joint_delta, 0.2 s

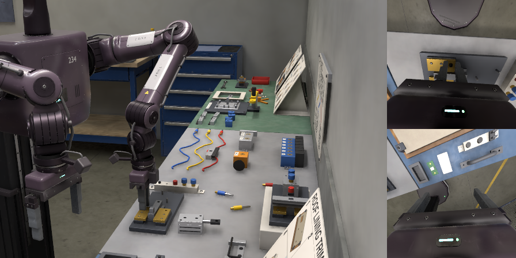R joints -22 121 14 124 -65 18 138, 384 -342 211, 0 0 -100, 0 -100 0, 110. L joints 105 14 -133 118 -48 -4 -161, 339 67 48, 0 0 -100, -21 98 0, 18. Torso joints 809. Base. Camera 1018 -998 694, -41 86 -31, 90 43 -1

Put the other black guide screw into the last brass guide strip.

R500500500499500500499500 L500499501499500501501506 B500500500
